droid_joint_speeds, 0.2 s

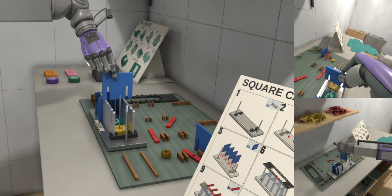R joints -22 88 142 -43 -91 128, 699 112 993, 37 -7 -93, -14 -99 2, 0, tips 16 45 122, 16 60 122, 6 34 73, -8 29 64, -17 30 57. Torso joints 690. Base. Camera 373 -748 1229, 43 84 -32, 90 -44 4

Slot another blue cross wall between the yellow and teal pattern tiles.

[0.00, -0.07, 0.002, 0.00, 0.05, 0.05, 1.00, 0.000, 0.000, 0.000, 0.000, 0.000, 0.000, 0.000, 0.000, 0.000, 0.000, 0.000, 0.000, 0.000, 0.000, 0.000, 0.000, 0.000, 0.000, 0.00]
